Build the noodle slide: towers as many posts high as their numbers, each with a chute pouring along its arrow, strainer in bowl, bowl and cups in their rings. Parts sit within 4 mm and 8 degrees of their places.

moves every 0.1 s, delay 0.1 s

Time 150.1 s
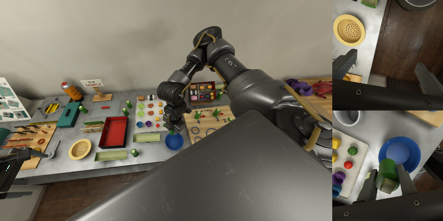C555 R515649325500600500570500429035e554554368 L381619267500600500515500401110e350525221

R558504524500499499500
R559505523500498499500
R559505521e585499475
R559505521e584498467
R560505520501499500500e580497460
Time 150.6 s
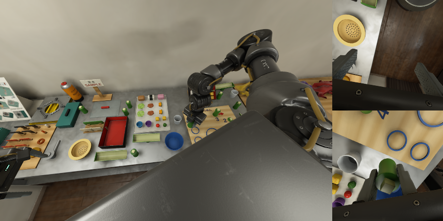C555 R543651336500600499572499430035e596554359 L381619267500600500515500401110e350525221

R560505519
R560505517500498500500
R561505516
R561505516
R561504515501499500500
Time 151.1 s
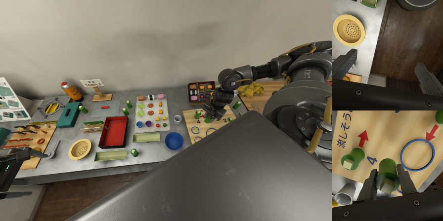C555 R572654345500600499573499432035e627555335 L381619267500600500515500401110e350525221

R561504515501498500500
R561504513
R560504512
R549502510500499499500
R537502507
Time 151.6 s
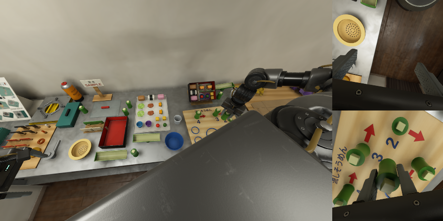C555 R601656351499600499574500433035e640555314 L381619267500600500515500401110e350525221

R520501504
hold
hold
hold
hold
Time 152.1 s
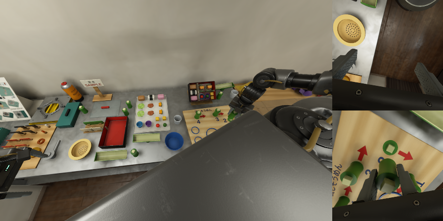C555 R609656352500600499575499433035e641555312 L381619267500600500515500401110e350525221

R508504503
R516510505
R518515506501500500500
R515517505
R508516503
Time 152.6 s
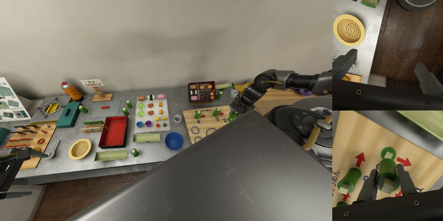C555 R614661354500600500575500433035e640555313 L381619267500600500515500401110e350525221

R503516500
R500514499
R500512500
R500510500
R500509499
